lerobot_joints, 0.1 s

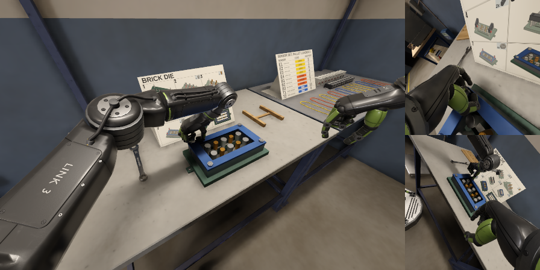R joints 100 77 -67 97 119 -92 -32, 402 -359 200, 0 0 -100, 50 87 0, 19, tips 15 23 124, 15 71 126, 7 43 74, -10 40 66, -21 40 60. L joints 103 -6 -107 53 90 -114 142, 543 36 64, 0 0 -100, 0 -100 0, 12, tips 17 -28 106, 18 -65 107, 7 -44 74, -10 -40 66, -21 -39 59. Torso joints 308. Base. Camera 109 -5 439, 78 0 -62, 0 -100 0
{"right_j1.pos": 100.1, "right_j2.pos": 77.4, "right_j3.pos": -67.0, "right_j4.pos": 96.6, "right_j5.pos": 118.7, "right_j6.pos": -91.8, "right_j7.pos": -31.8, "right_grip.pos": 20, "right_thumb_x.pos": 15.4, "right_thumb_y.pos": 23.1, "right_thumb_z.pos": 124.2, "right_index_x.pos": 15.3, "right_index_y.pos": 70.6, "right_index_z.pos": 125.7, "right_middle_x.pos": 6.7, "right_middle_y.pos": 43.2, "right_middle_z.pos": 73.9, "right_ring_x.pos": -10.2, "right_ring_y.pos": 40.4, "right_ring_z.pos": 65.8, "right_little_x.pos": -21.3, "right_little_y.pos": 39.5, "right_little_z.pos": 59.6, "left_j1.pos": 103.3, "left_j2.pos": -6.0, "left_j3.pos": -106.5, "left_j4.pos": 52.9, "left_j5.pos": 89.7, "left_j6.pos": -114.4, "left_j7.pos": 142.0, "left_grip.pos": 12, "left_thumb_x.pos": 17.2, "left_thumb_y.pos": -27.8, "left_thumb_z.pos": 106.4, "left_index_x.pos": 17.8, "left_index_y.pos": -65.1, "left_index_z.pos": 107.1, "left_middle_x.pos": 6.6, "left_middle_y.pos": -43.6, "left_middle_z.pos": 74.3, "left_ring_x.pos": -9.5, "left_ring_y.pos": -39.9, "left_ring_z.pos": 66.3, "left_little_x.pos": -21.5, "left_little_y.pos": -38.5, "left_little_z.pos": 59.3, "t1.pos": 308.2, "forward.pos": 0.0, "left.pos": 0.0, "turn_left.pos": 0.0}

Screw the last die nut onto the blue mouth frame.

{"right_j1.pos": 100.2, "right_j2.pos": 77.5, "right_j3.pos": -66.9, "right_j4.pos": 96.7, "right_j5.pos": 118.8, "right_j6.pos": -91.9, "right_j7.pos": -31.8, "right_grip.pos": 20, "right_thumb_x.pos": 15.2, "right_thumb_y.pos": 22.6, "right_thumb_z.pos": 124.2, "right_index_x.pos": 15.5, "right_index_y.pos": 70.5, "right_index_z.pos": 124.9, "right_middle_x.pos": 6.7, "right_middle_y.pos": 43.2, "right_middle_z.pos": 74.1, "right_ring_x.pos": -10.4, "right_ring_y.pos": 40.4, "right_ring_z.pos": 65.3, "right_little_x.pos": -21.0, "right_little_y.pos": 39.6, "right_little_z.pos": 59.7, "left_j1.pos": 103.7, "left_j2.pos": -2.3, "left_j3.pos": -104.6, "left_j4.pos": 61.3, "left_j5.pos": 90.3, "left_j6.pos": -115.5, "left_j7.pos": 147.2, "left_grip.pos": 12, "left_thumb_x.pos": 17.1, "left_thumb_y.pos": -28.3, "left_thumb_z.pos": 105.7, "left_index_x.pos": 16.8, "left_index_y.pos": -65.1, "left_index_z.pos": 108.1, "left_middle_x.pos": 6.6, "left_middle_y.pos": -43.6, "left_middle_z.pos": 74.4, "left_ring_x.pos": -9.5, "left_ring_y.pos": -40.0, "left_ring_z.pos": 66.4, "left_little_x.pos": -21.3, "left_little_y.pos": -38.6, "left_little_z.pos": 59.4, "t1.pos": 308.0, "forward.pos": 0.0, "left.pos": -0.1, "turn_left.pos": 0.0}
